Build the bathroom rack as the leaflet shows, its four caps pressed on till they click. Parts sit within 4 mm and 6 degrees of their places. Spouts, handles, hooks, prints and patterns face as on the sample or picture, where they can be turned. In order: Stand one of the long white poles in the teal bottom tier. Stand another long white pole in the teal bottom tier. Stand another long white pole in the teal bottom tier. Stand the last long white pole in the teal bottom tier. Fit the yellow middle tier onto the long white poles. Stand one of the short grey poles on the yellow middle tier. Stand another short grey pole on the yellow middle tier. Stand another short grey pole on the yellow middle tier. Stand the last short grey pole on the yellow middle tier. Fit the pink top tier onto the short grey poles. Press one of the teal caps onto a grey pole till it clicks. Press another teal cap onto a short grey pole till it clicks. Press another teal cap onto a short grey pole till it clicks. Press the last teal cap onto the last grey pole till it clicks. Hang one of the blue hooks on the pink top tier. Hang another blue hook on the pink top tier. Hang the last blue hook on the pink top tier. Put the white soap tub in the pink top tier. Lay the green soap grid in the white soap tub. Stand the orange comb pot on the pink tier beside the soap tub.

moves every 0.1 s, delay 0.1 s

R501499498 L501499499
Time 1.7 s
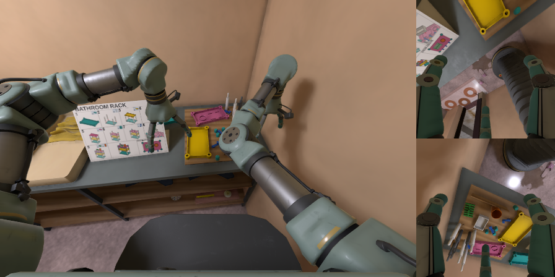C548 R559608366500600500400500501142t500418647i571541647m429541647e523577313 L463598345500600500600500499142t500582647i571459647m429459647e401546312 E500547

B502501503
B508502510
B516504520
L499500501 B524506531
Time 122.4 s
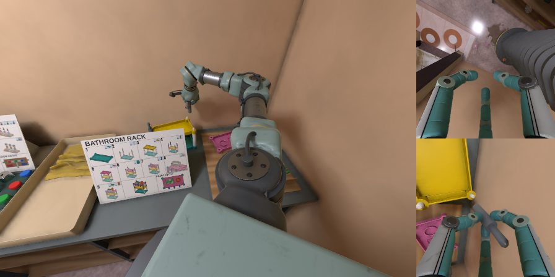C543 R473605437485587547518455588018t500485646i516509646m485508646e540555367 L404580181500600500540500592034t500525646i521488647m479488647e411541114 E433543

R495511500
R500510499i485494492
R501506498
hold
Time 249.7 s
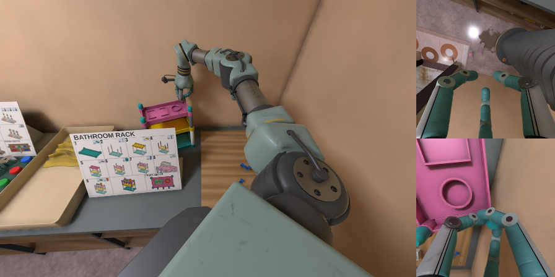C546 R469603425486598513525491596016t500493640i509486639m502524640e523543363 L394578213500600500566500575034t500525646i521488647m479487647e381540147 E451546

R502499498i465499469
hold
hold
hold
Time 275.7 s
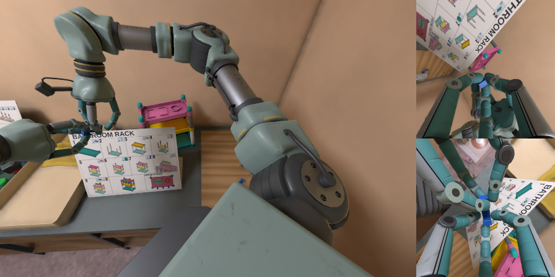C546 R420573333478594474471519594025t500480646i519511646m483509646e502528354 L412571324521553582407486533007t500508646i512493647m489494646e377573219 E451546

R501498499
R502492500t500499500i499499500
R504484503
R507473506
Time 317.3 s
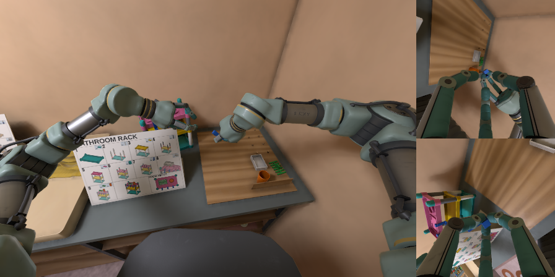C544 R514598356478582552502554416007t500491646i509506646m488508646e597550310 L486584358576556532520432571030t500523647i520488647m480488647e388574301 E502543

R477486497507499504500 L513504499500498496500
R485497502504499503500 L508504501
R492504503
R497504503
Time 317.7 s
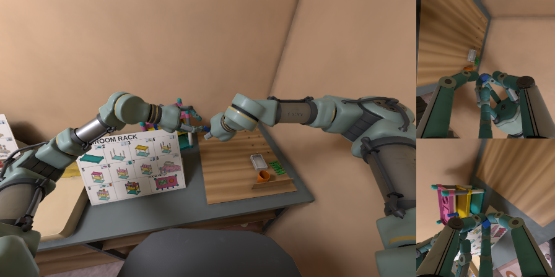C544 R506593356474577558501560420007t500491646i510506646m488508646e592548312 L491586358578552534514432572030t500523647i520488647m480488647e390579301 E502543

R500502501
R501501500501500500500t500505498m505495497 L501499498
hold
L501499499
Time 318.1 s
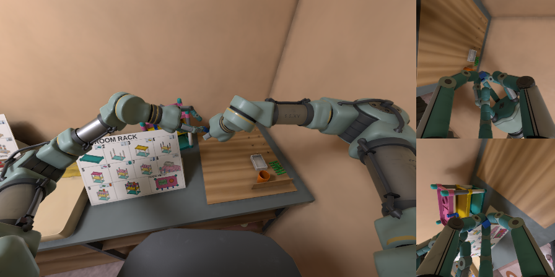C544 R506595356473577558501561421007t500491646i510506646m488508646e591550313 L491586358578552534515432572030t500523647i520488647m480488647e390579301 E502543

hold
hold
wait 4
L502498499
hold
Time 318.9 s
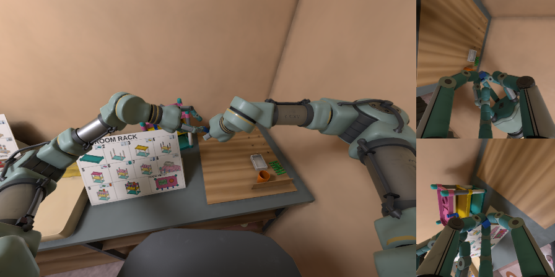C544 R506595356473577559501561421007t500491647i509506646m488508646e591550313 L491586358578553534515432572030t500523647i520488647m480488647e390579302 E502543

hold
L501499499
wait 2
L501500499500502500500
L502501500501505499500
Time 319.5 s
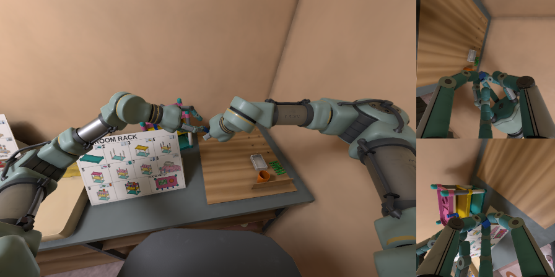C544 R506595356473577559501561421007t500491647i509506646m488508646e591550313 L491586358578553534515432572030t500523647i520488647m480488647e390579302 E502543

L503502501501508498500
L503503502502510497500
L504503503502511497500
L504503502502510498500
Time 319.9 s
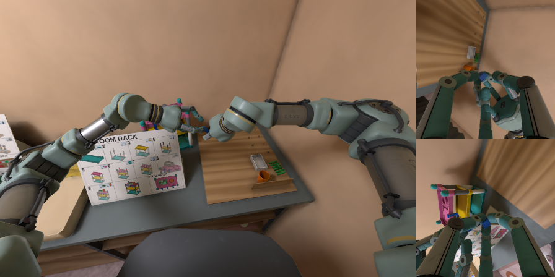C544 R506595357473577559501561421007t500491647i509506646m488508646e591550313 L492587359582550527520431569030t500523647i520488647m480488647e391580302 E502543

Ri496497498m505494497 L506503502
L508504501501503499500
L510505501
L510504500
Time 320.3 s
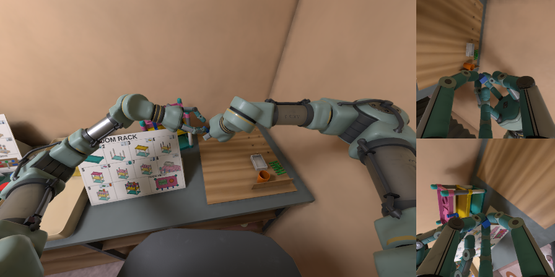C544 R506595356473577559501561421007t500491647i510506646m488507646e591550313 L494589360585548521524429566030t500523647i520488647m480488647e394582303 E502543

L507502500500500500500
hold
hold
hold
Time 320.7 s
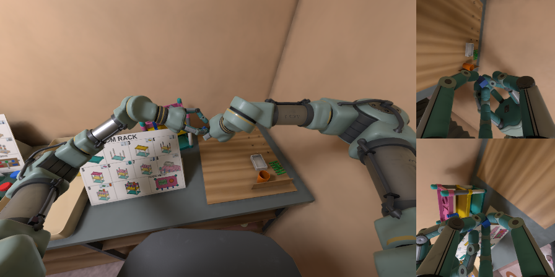C544 R506595356473577559501561421007t500491647i510506646m488507646e591550313 L496590361585548521524429566030t500523647i520488647m480488647e395583304 E502543

Lt500495500i496502500m504502500
Lt500494500i496503500m505503500
Lt500494500i496503500
Lt500494500i496503500m505503500
Lt500494500i495502500m505503500
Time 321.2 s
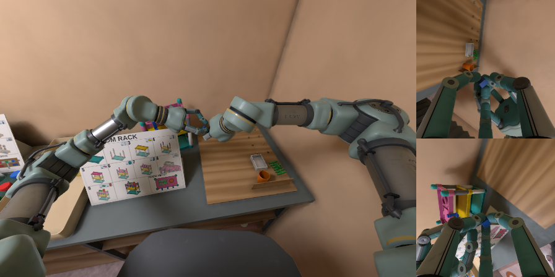C544 R506595356473577559501561421007t500491647i510506646m488507646e591550313 L496590361585548521524429566020t500517647i516491647m484491647e395583304 E502543

Lt500494500i495502500m505503500
Lt500494500i495503500m505503500
Lt500494500i499500500m501501500
Lt500498499i498501499m502501499
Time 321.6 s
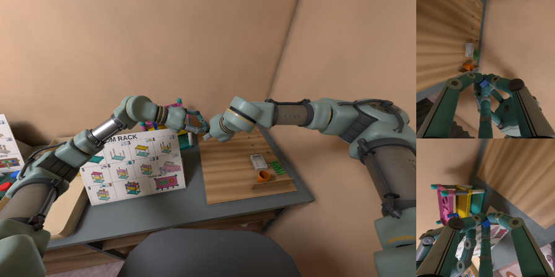C544 R506595356473577559501561421007t500491647i510506646m488507646e591550313 L496590361585548521524429566010t500510647i513493648m488493648e395583304 E502543

R500498499 Lt500496497i493504496m507504496
Lt500494496i489507494m511506494
Li489506494
Lm510504495
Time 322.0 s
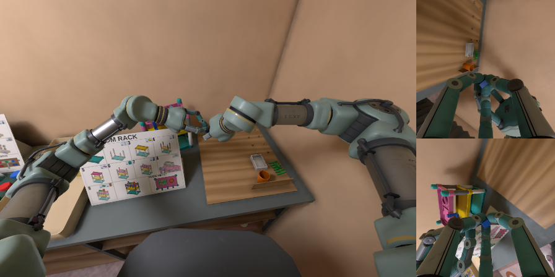C544 R505595357473577559501561421007t500491647i510506646m488507646e591550313 L496590361585548521524429566007t500509646i512494647m489495647e395583304 E502543

Li490504495
Rt500506497i497497498
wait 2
Rt500503499i498499499m503497498
Rt500499500i499500500m500499500
Rt500498500i501501500m499501500
Rt500497500i502501500m497502500
Rt500496500i504502500m496502500
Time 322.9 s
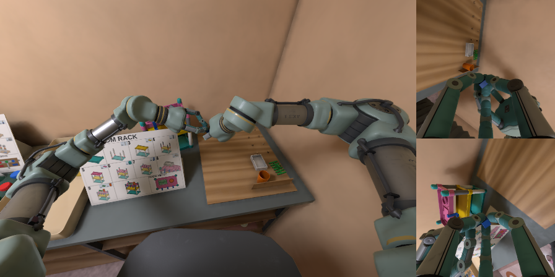C544 R505595357473577559501561421008t500490647i511507647m488508647e591550313 L496590361585548521524429566007t500509646i512494647m489495647e395583304 E502543

Rt500489500i507504500m493504500
Rt500479499i514508500m486507500
Rt500474499i519511500m481511500
Rt500475500i523513500m477513500
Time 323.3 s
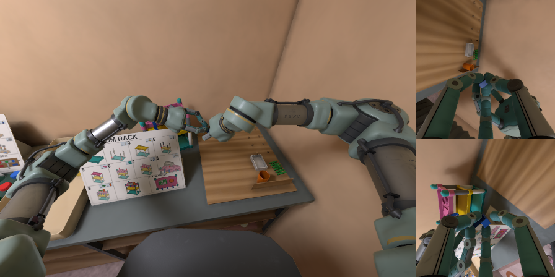C544 R505595357473577559501561421026t500479646i517511646m481512646e591550313 L496590361585548521524429566007t500508646i512494647m489495647e395583304 E502543

Rt500476500i524513500m476514500
Ri517509500m484509500 Li490503496m511503495
Rt500491500m492504500
hold
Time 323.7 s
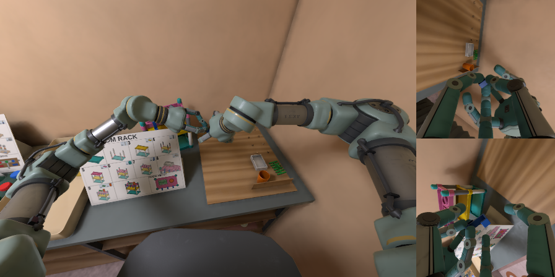C544 R505595357473577559501561421086t500449646i543525647m455526647e591550313 L496590361585548521524429566007t500508646i512494647m489494647e395583304 E502543

hold
R502496496
R504491492
R507486489499502501500 Lt500496498i489503494m510503495
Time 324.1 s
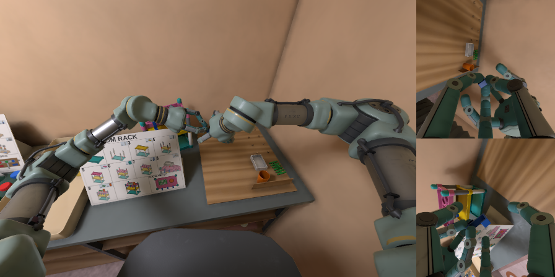C544 R506595356473577559501561421092t500446646i546527647m454527647e591550313 L496590361585548521524429566007t500508646i512493647m490494647e395583304 E502543

R509484487499504501500
R514489489497508502500
R519498493496512503500
R524508500494517504500 L498497499500500501500
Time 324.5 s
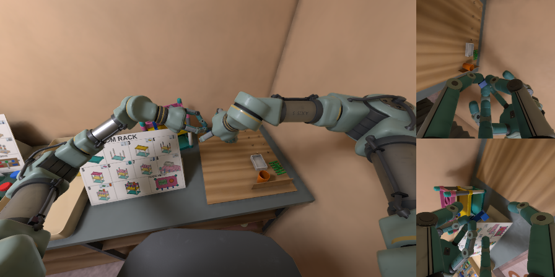C544 R508590353475577559497560420092t500446646i546527647m454527647e593547311 L496590361585548521524429566007t500508646i512493647m489494647e395583304 E502543

R527515504493519504500 L493495499501501503500
R527519507492521505500 L485492504502502506500
R527520507492522505500 L478491511503504511500
R526520508493522505500 L473491522504505515500
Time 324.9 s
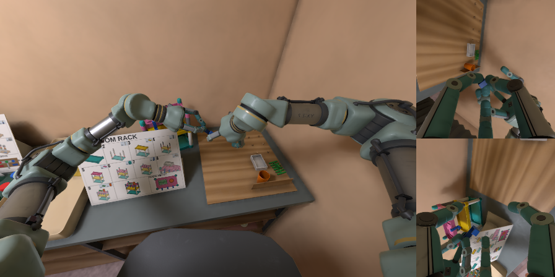C544 R517595354484581557476553418092t500446646i546527647m454527647e597549310 L494589361584550520527429566007t500508646i512493647m489494647e394581304 E502543

R526520508493522505500 L470493532505506519500
R525521509493521505500 L470495539505507521500
R526521509492522505500 L471496543505507522500t500497498i489503495
R525521509492521505500 L473497544505508522500
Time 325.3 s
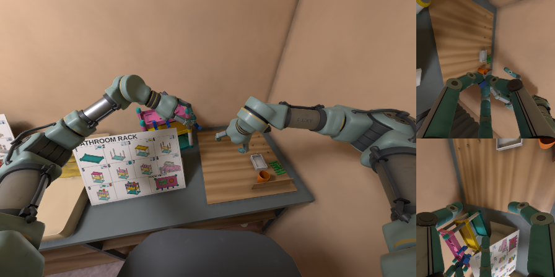C544 R527603357493585552451543424092t500446646i546527647m454527647e599555309 L483587372573566518545433559007t500508646i512493647m489494647e396568309 E502543

R525521509492522505500 L473499545506507522500
R525521509493521505500 L474502544506507521500
R525521509493522505500 L475506541506507521500
R525521509493522505500 L479510534506506519500
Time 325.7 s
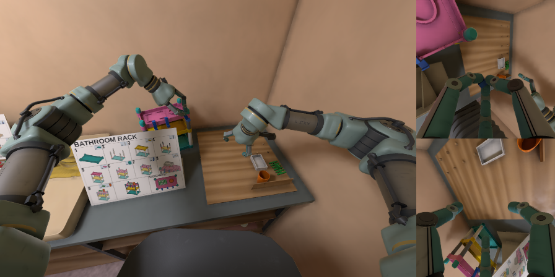C544 R536611360500590544430532436092t500446646i546527647m454527647e601560307 L473588388556581517566444550007t500508646i512493647m489494647e407554316 E502543

R524522509493522505500 L484514525505505516500
R524522509493521505500 L490517515504503512500
R523522510493521505500 L495518506t500498499m511503494
R523522510492521505500 L498514501
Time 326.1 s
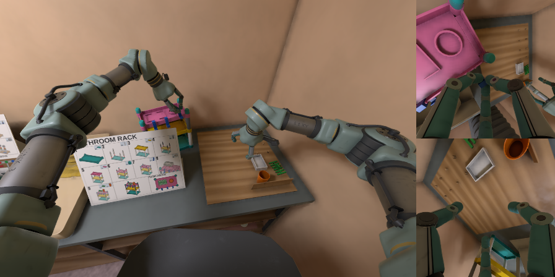C544 R545619363505593535413522455092t500446646i546527647m454527647e602566305 L466593399540590518580457542007t500508646i512493647m489494647e419549321 E502543

R523522510492522505500 L500508498
R523522509493522505500 L500502498
R523522509493522505500
R524523509493521505500
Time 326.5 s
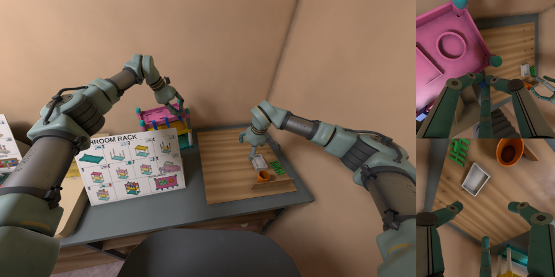C544 R553628367507597524403513478092t500446646i546527647m454527647e602571305 L466597400537591519581458541007t500508646i512493647m490494646e420550321 E502543

R523523509493521505500
R523524509493521505500
R522524509493521505500
R521524509493521505500 Li488503495
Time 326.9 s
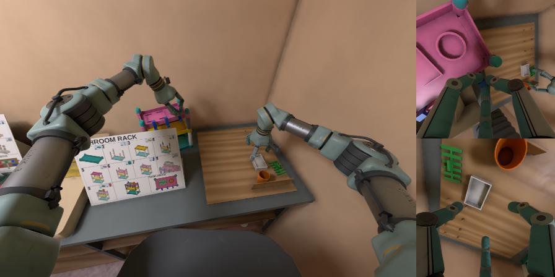C544 R562637370506599514400505504092t500446646i546527647m454527647e600576304 L466597400537591519581458541007t500508646i512493647m490494646e420550321 E502543

R519524508493520504500 Lm511503495
R516522506494518504500
R512520503495516503500
R508518501496512502500
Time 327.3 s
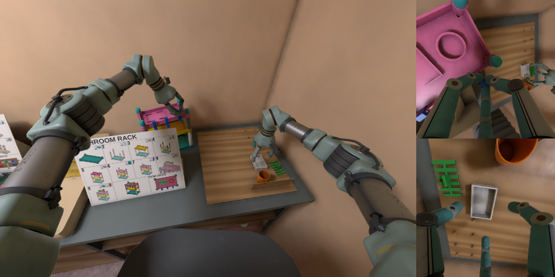C544 R569646373502600504404501528092t500446646i546527647m454527647e595580306 L466597400537591519581458541007t500508646i512493647m489494646e420550321 E502543

R503516500498506501500
R501512499 Lt500498500
R499507498
hold
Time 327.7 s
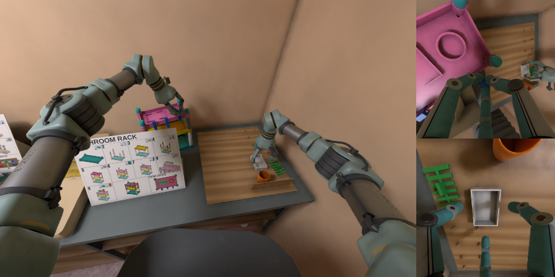C544 R571652374500600500407500538092t500446646i546527647m454527647e592583306 L466597399537591519581458541007t500508646i512493647m489494647e420550321 E502543

L500499497t500498499
hold
hold
hold
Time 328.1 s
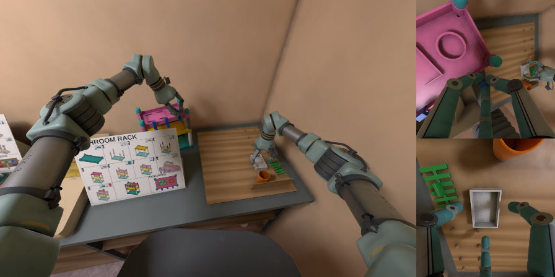C544 R571653374500600500407500537092t500446646i546527647m454527647e591583306 L466597399537591519581458541007t500508646i512493647m489494647e420550321 E502543

hold
hold
R499498498 L499499496
hold
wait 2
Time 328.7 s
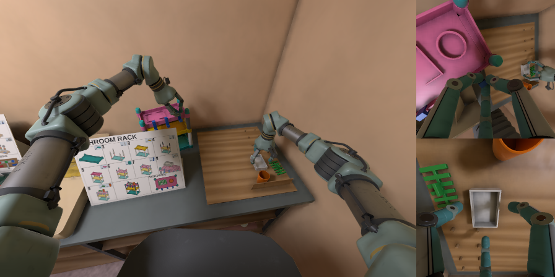C544 R570653374500600500407500537092t500446646i546527647m454527647e591583306 L465597399537591519581458541007t500508646i512493647m489494647e419551321 E502543

R500502499 L499499499501500498500
R500506500 L498500500502499496500
R500511499 L497501501505498494500
R500513499 L495502502506497492500
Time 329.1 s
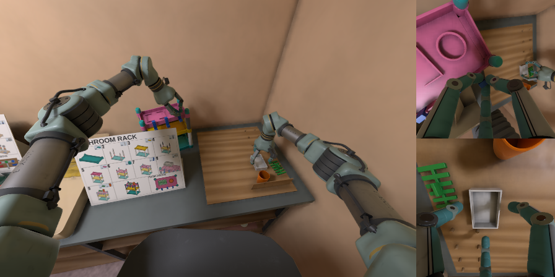C544 R570655374500600500407500537092t500446646i546527647m454527647e591584307 L465598400540589520579455541007t500508646i512493647m489494647e418551321 E502543

R500512498 L494502502507497491500
R499510498 L495501502507497490500
L497501501506498492500
L498500501504498494500m511502495
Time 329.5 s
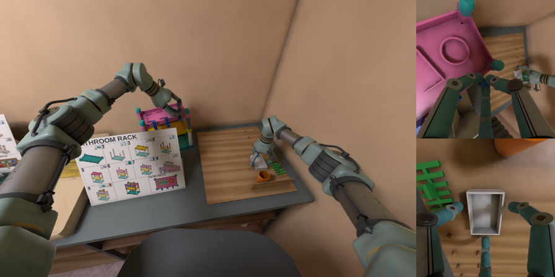C544 R571660374500600500407500537092t500446646i546527647m454527647e589586307 L464599401548583529572444540007t500508646i512493647m489494647e412557318 E502543

L499500500
L500500499501500498500i488503494
L500499498501500499500i490503495m510502496
L500499498t500499499i491502496m508502497
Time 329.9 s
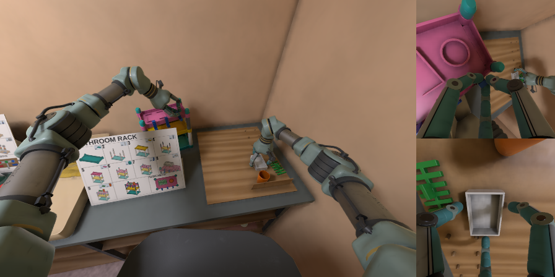C544 R570660374500600500407500537092t500446646i546527647m454527647e588586307 L463599402551580532569440539007t500508646i512493647m489494647e409560317 E502543

hold
hold
L501498499502500501500i490503495m509502496
L501498499503500501500
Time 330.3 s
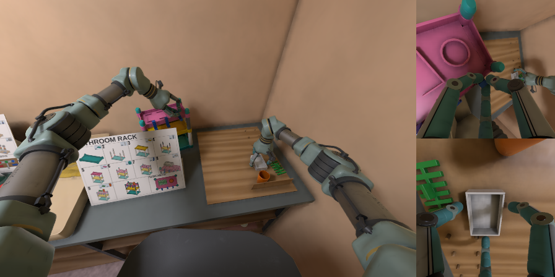C544 R570660374500600500407500537092t500446646i546527647m454527647e588586307 L463599402552579532569439539008t500509646i512493647m489494647e408560317 E502543

L502498499504500501500
L501498499504500501500i491503496
hold
L500499499
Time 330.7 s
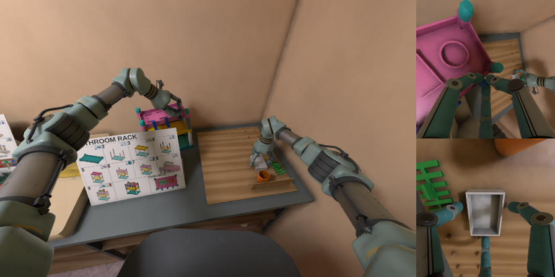C544 R570660374500600500407500537092t500446646i546527647m454527647e588586307 L464599403551579536570438536007t500509646i512493647m489494647e407561316 E502543

Li490503495
hold
hold
L500499499501499501500
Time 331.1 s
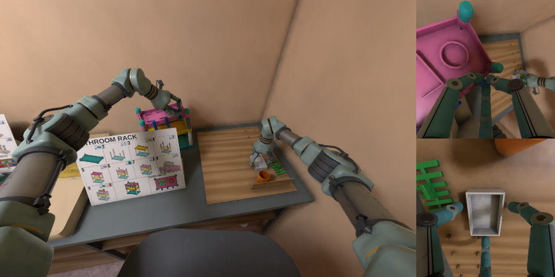C544 R570660374500600500407500537092t500446646i546527647m454527647e588586307 L464599403551578536570438536007t500509646i511493647m489494647e407561316 E502543

L500499499502499502500
L500499499503499502500
L499498499503499502500
hold
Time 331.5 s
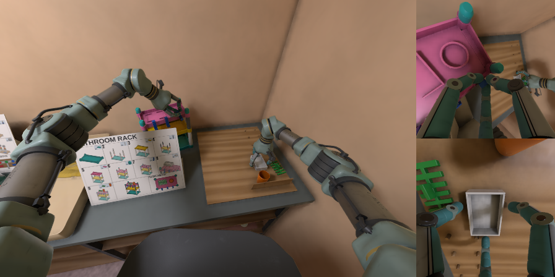C544 R570660374500600500407500537092t500446646i546527647m454527647e588586307 L464599403549579538571439535007t500509646i511493647m489495647e407561316 E502543

L500499498
L500499498501500500500
hold
Li491503496m509501497
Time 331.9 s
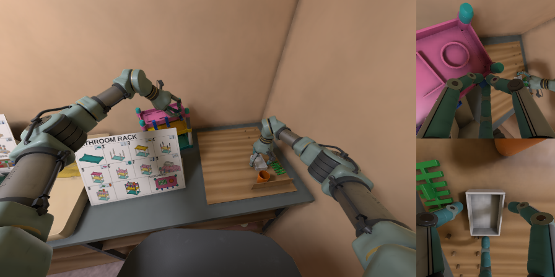C544 R570660374500600500407500537092t500446646i546527647m454527647e588586307 L464599403548578539571439535007t500509646i511493647m489495647e406561315 E502543

hold
hold
Li490504495
L500499499
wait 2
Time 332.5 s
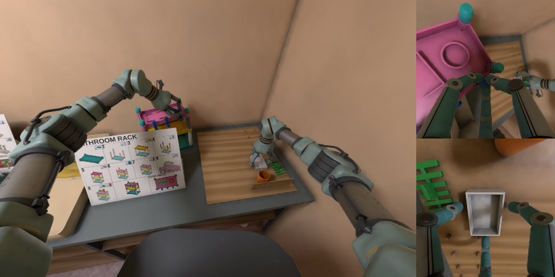C544 R570660374500600500407500537092t500446646i546527647m454527647e588586307 L464599403548578539571439535007t500509646i512493647m489495647e406561315 E502543

L500498499
hold
hold
hold
L500499500497501499500
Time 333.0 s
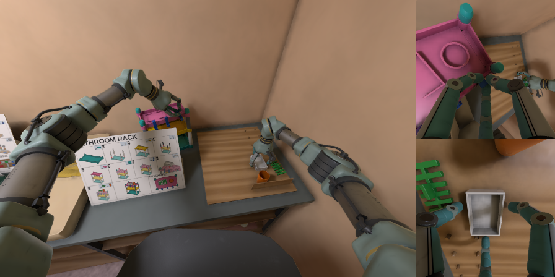C544 R570660374500600500407500537092t500446646i546527647m454527647e588586307 L464599403548578539571439535007t500509646i512494647m489495647e406561315 E502543

L500499500495503497500
L500499500495503497500
L499501499
L500503499
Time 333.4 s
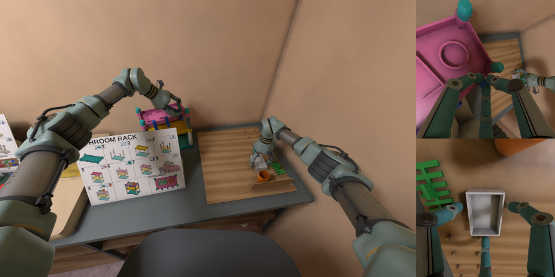C544 R570660374500600500407500537092t500446646i546527647m454527647e588586307 L464599404551579534570439536007t500509646i511494647m489495647e409560317 E502543

L500506498
L500507498
L500506497
L499503497
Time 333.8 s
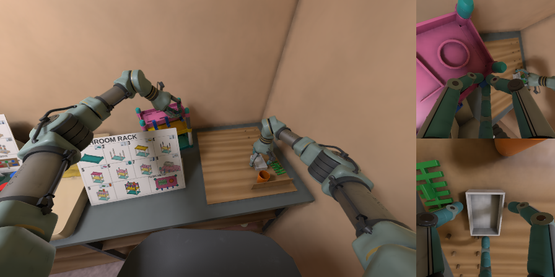C544 R570660374500600500407500537092t500446646i546527647m454527647e588586307 L464602404552579534570439536007t500509646i511494647m489495647e409561317 E502543

L498501496
L498500497498500504500
L500500498496500508500
L503499500493500512500i491502495
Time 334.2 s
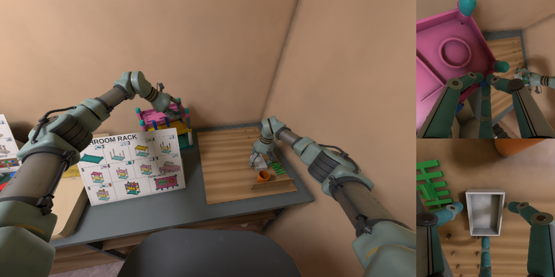C544 R570660374500600500407500537092t500446646i546527647m454527647e588586307 L463603403550580533572441536007t500510646i512494647m489495647e409562317 E502543

L504499500493499513500
L503499499495500510500m509501496
hold
hold
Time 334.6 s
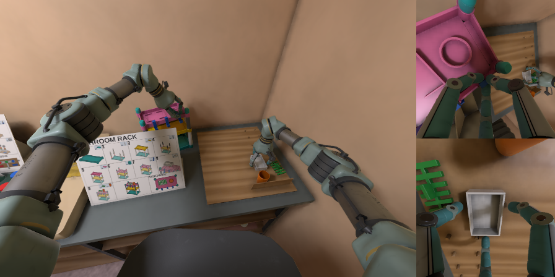C544 R570660374500600500407500537092t500446646i546527647m454527647e588586307 L464603403538588527579454540007t500509646i512494646m489495647e417556320 E502543

R499498498 L499499498i489503495
Lt500497499m510501496
Lt500496498i488504494m511501495
Rt500505500i497498500m503498500 Lt500497499i491503496m508501496
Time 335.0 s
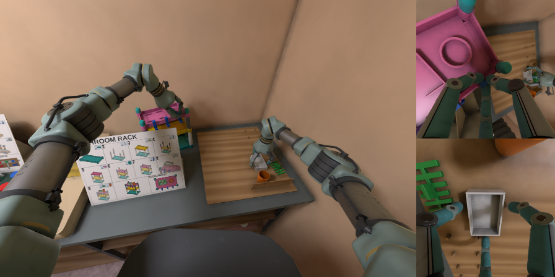C544 R571660374500600500407500537092t500446646i546527647m454527647e588586307 L464603403538589526579454540007t500509646i512494646m489495647e418555321 E502543

Ri496498500m504498500 Lt500499500i497501499m503500499
Rt500505500i496498500m504498500 Lt500501500i501500500m499500500
Rt500505500i496498500m504498500 Lt500503500i502499500m498499500
Rt500505500i496498500m504498500 Lt500504500i503498500m497498500
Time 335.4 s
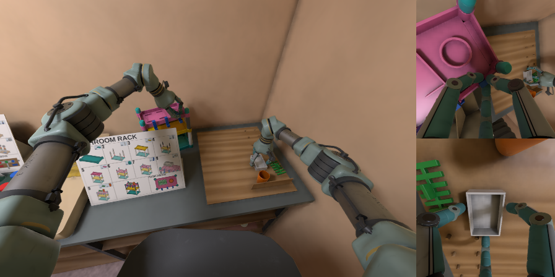C544 R570660374500600500407500537083t500451646i543525647m457525647e588586307 L464603403538589527579454540009t500510646i513494647m488495647e418555321 E502543

Rt500505500i496497500m504497500 Lt500505500i504497500m497497500
Rt500505500i496497500m504497500 Lt500507500m496496500
Rt500505500i496497500m504497500 Li501498500
Rt500505500i495498500m505498500 Li500499500m499499500
